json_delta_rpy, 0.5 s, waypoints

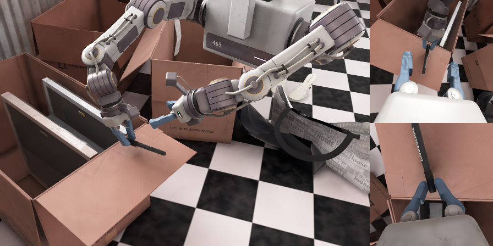R 499 -94 471, -8 36 -93, 98 21 0, 13. L 472 16 598, 17 -79 -58, -98 -21 0, 72. Camera 977 451 1106, -63 -46 -63, -61 79 4

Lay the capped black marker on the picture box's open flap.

{"right": {"position": {"x": -1.2, "y": 1.4, "z": -24.0}, "rotation": {"roll": -0.3, "pitch": -0.3, "yaw": -0.2}, "grip": 0.00}, "left": {"position": {"x": -14.7, "y": 32.2, "z": 20.7}, "rotation": {"roll": 18.4, "pitch": 4.0, "yaw": 0.7}}}
